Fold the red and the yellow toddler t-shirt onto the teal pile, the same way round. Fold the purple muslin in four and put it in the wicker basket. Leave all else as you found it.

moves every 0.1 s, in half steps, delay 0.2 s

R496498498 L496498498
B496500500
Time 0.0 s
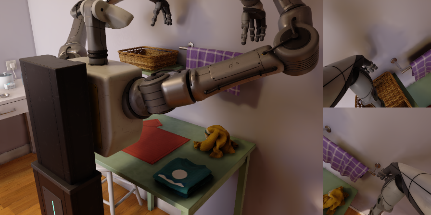C521 R581534514500600500564500577104t509490633i525612635m507613635r489613631e582529422 L499526606500600500436500423104t509510633i525388635m506387635r489387631e403515601

B486500500
R496496496 B472500500
B459500499
B449500499
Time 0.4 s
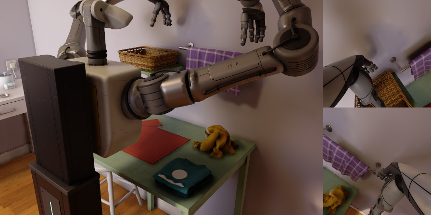C521 R579535512499600499564501577104t509490633i525612635m507613635r489613631e580528420 L497527604499600499436499423104t509510633i525388635m506387635r489387631e401515599

B441500499
B438500499
B439500499
B443500499
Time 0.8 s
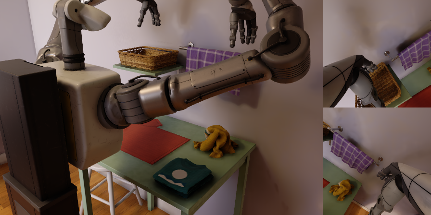C521 R563533492500600500564500577104t509490633i525612635m507613635r489613631e567528404 L482525585500600500436500423104t509510633i525388635m506387635r489387631e388515583

B449500500
B459500500
B472500500
B486500499
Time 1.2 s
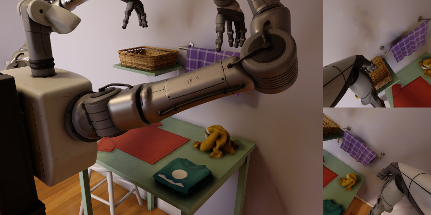C521 R549534474500600500564500577104t509490633i525612635m507613635r489613631e551529385 L467525567500600500436500423104t509510633i525388635m506387635r489387631e373515564

L505504508
hold
hold
hold
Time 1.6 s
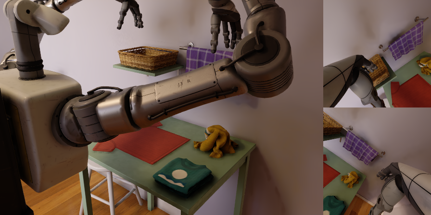C521 R545534470500600500564500577104t509490633i525612635m507613635r489613631e546529379 L464526563500600500436500423104t509510633i525388635m506387635r489387631e369515558

hold
hold
L498500500
hold
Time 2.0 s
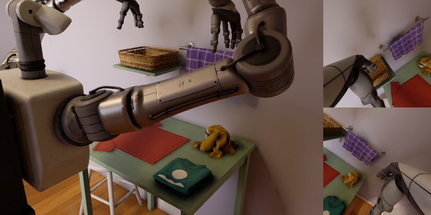C521 R545534470500600500564500577104t509490633i525612635m507613635r489613631e546528379 L464525563500600500436500423104t509510633i525388635m506387635r489387631e368515558

hold
R491512507t500501500m500499500r500499500 L494518497t500499500i500501500m500501500r500501500
R483528514t501504501i500496501m500496500r500496500 L489542493502500498500t501496501i500504501m500504500r500504500
R479546528t501507501i500493501m500493500r500493500 L487570495t501493500i500507500m500508500r500508500
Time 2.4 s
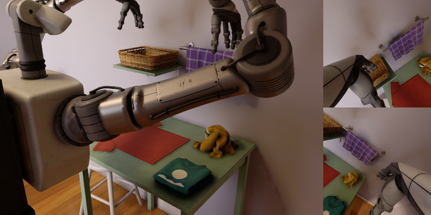C521 R546534471500600500564500577104t509490633i525612635m507613635r489613631e546529379 L465526564500600500436500423104t509510633i525388635m506387635r489387631e369515558

R476558539t501509500i500490500m500490500r500491500 L486590498502500498500t501491500i500509500m500510500r500510500
R475568545t502510500i500490499m500489500r500490500 L486600500502500498500t502490500i500510500m500510500r500510500
R475568543t502510500i500491499m500489500r500489500 L488602499504500498500t502490500i500510500m500510500r500510500
R477570545t502510500i500491500m500490500r500489500 L488600497504500498500t502490500i500510500m500511500r500510500e473542515
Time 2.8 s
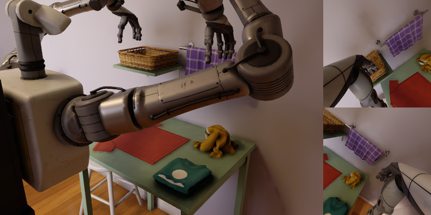C521 R542543476500600500564500577091t510498634i525604636m506605635r489606631e548531382 L463539563501600501436502423090t510502634i525396635m506395635r489395631e363521561

R477570547t502510500i500490500m500490500r500489500 L488600497502500496500t502490500i500510500m500511500r500511500e475542513
R477570549t502510500i500489500m500489500r500489500 L490600499502500496500t502489500i500510500m500511500r500511500e481546514
R477572551t502510500i500489500m500489500r500489500 L490600501502500498500t502489500i500511500m500511500r500511500e488550515
R480574553502498500500t502510500i500490500m500489500r500490500 L492600503504500498500t502490500i500511500m500511500r500511500e492552515
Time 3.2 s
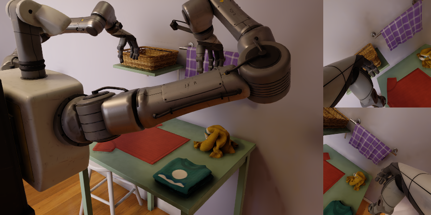C521 R537561487500600500564500577062t512512634i525590635m506590635r489590631e551535389 L460564563503600504436505423061t512488634i525411636m506411635r489410631e357530565

R480574555t501509500i500490500m500490500 L492600503t501493501i500505500m500505500r500505500e492556515
R480574557t501508500i500495500m500495500r500495500 L492598503502500496500t500498500i500504500m500504500r500504500e491558513
R480576559t500502500i500496500m500496500r500495500 L492598505502498496500t500498500e493560513
R481576562t500503500 L497600508t500497499i500504499m500502499e501560512
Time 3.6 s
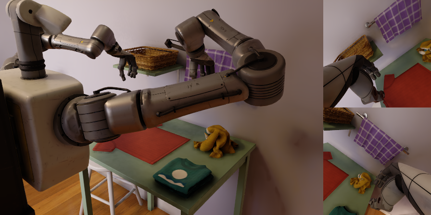C521 R533577499500600500564500577036t514524634i525576635m506576635r489578631e553540400 L459586564505600506436508424039t514477634i525421636m506422635r489421631e354541568

R483574564t500503499i500497499r500498500 L502598514502500500500t500500501i500501500m500501500
R487572566t500501500i500499500 L506594519504500498500t500499500m500499500
R487570568t500501500 L508592521
R487570568t500506499i500497500m500498499 L511592525502500498500
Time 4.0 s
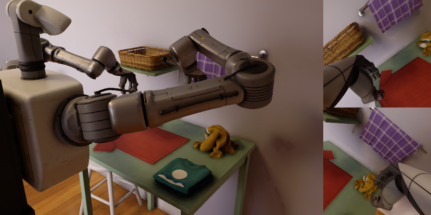C521 R530591511500600500564500577030t515527634i525574635m506574635r489574631e554548414 L459605566506600507437509423035t514475634i525425635m506424635r489423631e354554570

R489570568t500501500i500501500m500499500 L513588529e513558505
R493570567t500499500i500501500m500501500e494528537 L516584532502500498500t500501500e514552502
R493570567e481540566 L520580534504500498500e518552502
R495572565m500501500 L522572538504500498500m500501500
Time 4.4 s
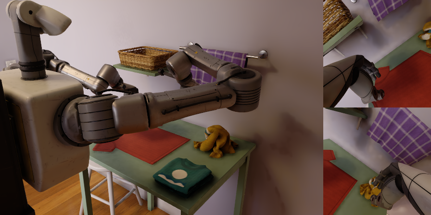C521 R527609528499600500564501577026t515530634i525573635m506572635r489574631e552557429 L462627573507599509437511423035t514475634i525424636m506423635r489423631e355567571

R497578561 L525566542
R500580554 L533560547500500500500
R500582550 L540552554496500502500
R501582548 L547544563494500505500e559516502
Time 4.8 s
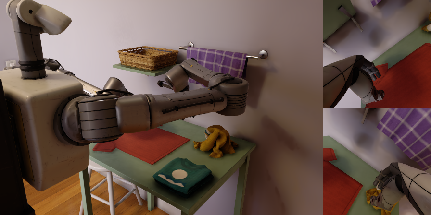C521 R526626542500600499564501577029t515528634i525573635m506574635r489574631e548566442 L467643581508599510437513424036t514475634i525424636m506424635r489423631e359577571

R503580546 L554540569492500505500
R503574542 L558532574494500505500
R504570534 L558524574494500505500
R505556524 L556512568494498503500
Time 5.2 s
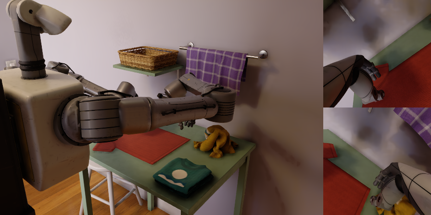C521 R526641552500600499564501577030t515528634i525573635m506574635r489574631e542576451 L476653593504600505436507423035t514475634i525424636m506424635r489423631e370582572

R506544515 L549504557496498502500e571498490
R507530507 L539496542
R504520504 L527494529500500500500
R502508500 L514492517
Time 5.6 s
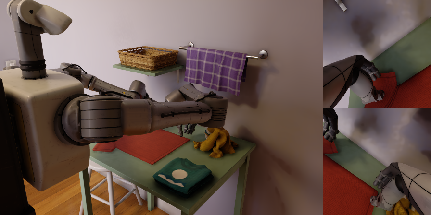C521 R527655558500600500564501577030t515528634i525573635m506574635r489574631e538583457 L487658607500600500436500423035t514475634i525424636m506424635r489423631e385583570

hold
hold
hold
hold
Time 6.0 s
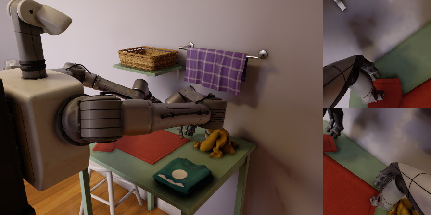C521 R528658559500600500564500577030t515528634i525573635m506574635r489574631e537585457 L491658612500600500436500423035t514475634i525424636m506424635r489423631e390583569

hold
L500496496
R500496496
L500496496
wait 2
R500506496 L498506496
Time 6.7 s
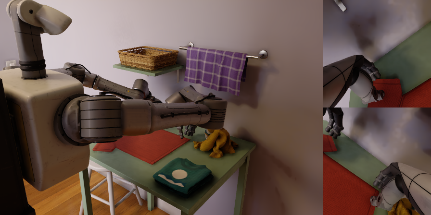C521 R528657559500600500564500577030t515528634i525573635m506574635r489574631e537585457 L491657612500600500436500423035t514475634i525424636m506424635r489423631e390583569

R498514496 L497514494
R498518496 L497518494
R498516498 L497516494
R500510498 L498510496
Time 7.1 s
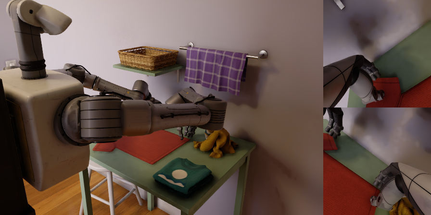C521 R527659558500600500564500577030t515528634i525573635m506574635r489574631e537586457 L491659611500600500436500423035t514475634i525424636m506424635r489423631e390584569

hold
hold
R500502498t500499501 L500502498m500499500
R500504498 L500504498
Lm500499501
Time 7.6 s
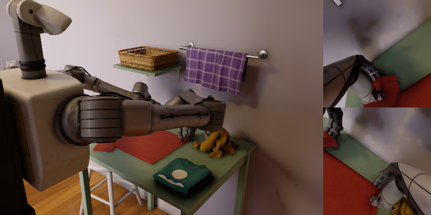C521 R527661558500600500564500577030t515528634i525573635m506574635r489574631e536587457 L490661611500600500436500423035t514476634i525424636m506424635r489423631e390586569

Li500499500
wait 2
R498504496t501503500i500497500m500497500r500496500 L498504496t500497500i500504500m500503500r500504500
R497504494t501505500i500496500m500495500r500495500 L495504494t501496500i500505500m500504500r500505500
R495504494i500496500r500495500 L495504492t501496500i500505500m500504500r500505500
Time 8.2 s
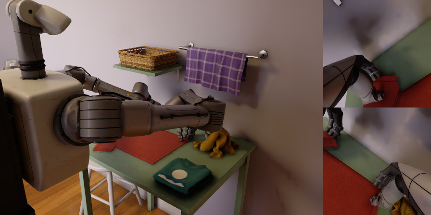C521 R527661558500600500564500577029t515528634i525573635m506574635r489574631e536587457 L491661611501600500436501423036t514476634i525423635m506424635r489423631e390586569

R495504494t501505500i500496500m500495500r500495500 L495504492t501496500i500505500m500504500r500505500
R497504494t501505500i500496500m500495500r500495500 L495504492i500505500m500504501r500505500
R497504494i500496500m500495500r500495500 L495504494t500497501i500506500m500504501r500505500
R497504494t501505500i500496500m500495500r500495500 L495504492t500497501i500506500m500504501r500505500
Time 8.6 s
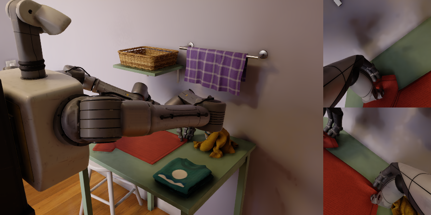C521 R527661558500600500564500577020t516533634i525569635m506568635r489568631e537587457 L490662610500600500436501423026t515472634i525429636m506429635r489429631e389586569

R497504494t501505500i500496500m500495500r500495500 L495504492t501496500i500506500m500505500r500505500
R497504494t501505500i500495500m500495500r500495500 L495504492t501494500i500506500m500505500r500505500
R495504494t501505500i500495500m500495500r500495500 L495504492t501495500i500506500m500505500r500505500
R495504494t501505500i500495500m500495500r500495500 L495504492t501495500i500506500m500505500r500505500
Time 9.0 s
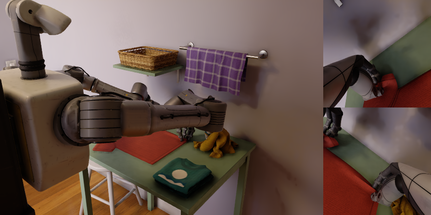C521 R526661557500600500564500577011t516536635i525564635m506563635r489562631e537587456 L489661609501600500436501423017t515468635i525436636m506434635r489435631e388586569

R497504494t501505500i500495500m500495500r500494500 L495504494t501495500i500507500m500505500r500505500
Rt501505500i500495500m500495500r500494500 L495504494t501495500i500507499m500505500r500505500
Rt501506499i500494499m500494499 Lt501494500m500505500r500506500
Rt501503499i500494499m500497499 Lt501493500m500505500r500505500
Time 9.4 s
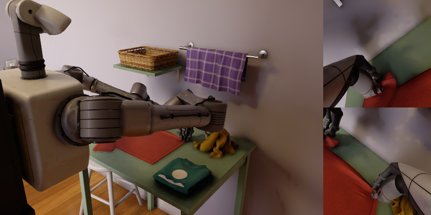C521 R526661556500600500564500577000t517542635i525558636m506557636r489555632e537587456 L489661608501600500436501423003t516462635i525443636m506441635r489442632e388586569

Rt502515495i498492497m500494497 Lt500497499m500505500
R498506496t503526489i496486494m499491495 L498506498t501491497i498506498m500502499
Rt504535484i495483491m499489494 Lt503478492i496512495m500506497
Rt504534485 Lt504468487i495517492m499508495
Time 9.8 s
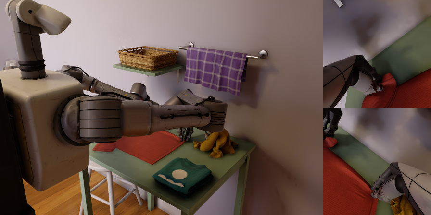C521 R526661556500600500564500577000t517541635i526556636m507555636r489551632e537587456 L488661608501600500436501423000t517460636i526445636m506444636r489448632e387586569

Rt504533485i495483492 Lt504465485i495519491m499509495
Rt504533485i494484493 Lt504466485
Rt504532485 Lt504466485
R500502498t504532485i495483492 L498502498t504467485
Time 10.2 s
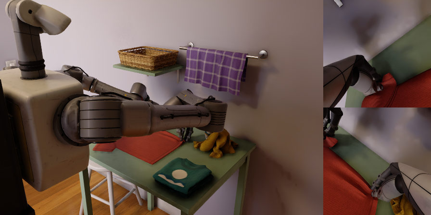C521 R525661556500600500564500577000t517544635i527555635m508555636r489551632e537587456 L488661608501600500436501423000t517459635i525445636m506445635r489448632e387586569

R500496498502500498500t504532485 L498496496502500498500t504467485
R498488496506500495500t504532485 L495486492506500495500t504467485
R495478494507500493500t504532485i493485493 L491474489508500495500t504467485
R495472490509500493500t504532485 L488464483509500493500t504467485e476490505
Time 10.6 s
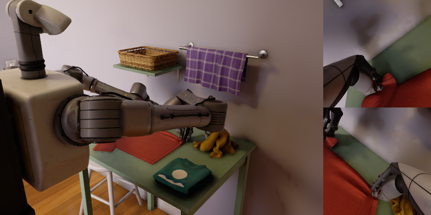C521 R525661556501600501564499577000t517544635i528554635m508555636r489551632e538587456 L488661608501600501436501423000t517459635i525445636m506445635r489448632e387586570

R495476489511500491500t504532485 L484462480511500491500t504467485
R493482489511500491500t504532485e505504491 L483466476511500491500t504467485
R491486489509500491500t504532485 L481470476509500491500t504467485
R491488489509500493500t504532485 L479474476509500493500t504467485
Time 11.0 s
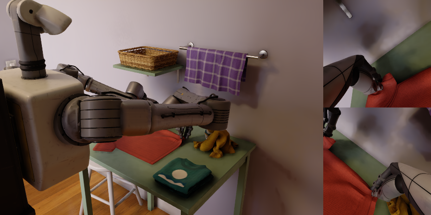C521 R525657555505600506563492577000t517544635i526554635m508555636r489551632e540585453 L486656606505600506436508423000t517459635i525445636m506445635r489448632e380585571

R491488489509500493500t504532485 L481474474507500493500t504467485
R493490487507500493500t504532485 L481474474507500493500t504467485
R493490489508500495500t504532485 L483478476506500495500t504467485
R493494491506500495500t504532485 L484482482506500497500t504467485
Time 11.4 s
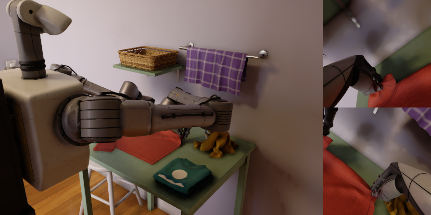C521 R523654553512598514563481576000t517544635i526554635m508555636r489551632e541585451 L482649601512598515438519424000t517459635i525445636m506445635r489448632e372585571

R495496492t504532485 L490486485504500498500t504467485
R497496494502500498500t504532485 L493490491t504467485
R498496496t504532485 Lt504467485
Rt504532485 L498498496t504467485
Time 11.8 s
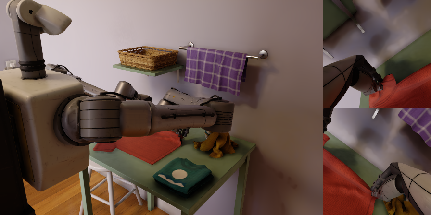C521 R522653552515597518562477575000t517544635i526554635m508555636r489551632e542585450 L479645597515597519438524425000t517459635i525445636m506445635r489448632e368585571

Rt504532485 Lt504467485
Rt504532485 Lt504467485
Rt504532485 Lt504467485
R500498496502500500500t504532485 L497498494502500498500t504467485
R497500492506500495500t504532485 L493498487506500495500t504467485e494504499
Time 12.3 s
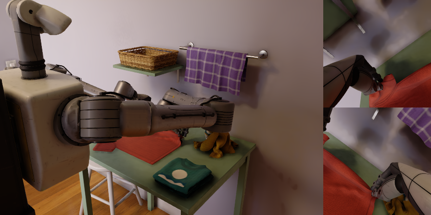C521 R522653552516597518562476575000t517544635i526554635m508555636r489551632e542585450 L479645597515597518438524425000t517459635i525445636m506445635r489448632e367585571

R493500489509500493500t504532485 L483498478509500493500t504467485
R488500485511500491500t504532485 L476498468513500491500t504467485
R488500481515500488500t504532485 L470502463515500488500t504467485
R484500484517500486500t504532485e497482512 L468500461515500488500t504467485
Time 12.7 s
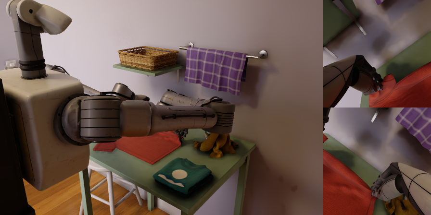C521 R521653551519596523561470574000t517544635i526554635m508555636r489551632e542586449 L476645594519595523439530426000t517459635i525445636m506445635r489448632e365585571

R482500484515500486500t504532485e484416552 L467500459515500488500t504467485
R482500484515500486500t504532485e461370585 L467502459515500488500t504467485
R484502484513500489500t504532485e434370598 L468504461515500488500t504467485
R488504481513502489500t504532485e416398598 L470510461515502488500t504467485
